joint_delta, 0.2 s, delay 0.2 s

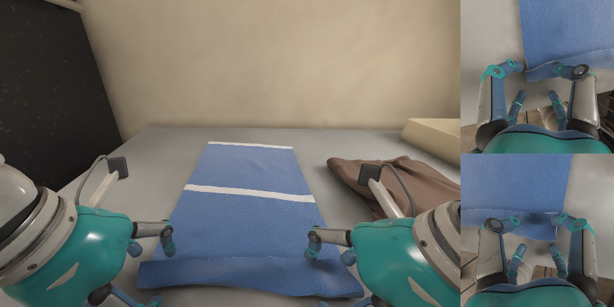R joints 70 47 -101 143 -147 75 77, 275 -134 829, 30 19 -93, -66 -66 -35, 61, tips 0 -37 123, 37 0 123, 0 37 123, -37 0 123. L joints 72 46 -100 141 -145 69 71, 282 109 833, 26 -26 -93, 59 -72 37, 60, tips 0 37 123, 37 0 123, 0 -37 123, -37 0 123. Torso joints 448. Base. Head 0 29. Camera 168 0 1068, 88 0 -48, 0 -100 0

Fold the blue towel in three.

R552498481511574483521499t500500500i500500500m500500500r500500500 L525504508510578506493499t500500500i500500500m500500500r499500500 T499 B500500500
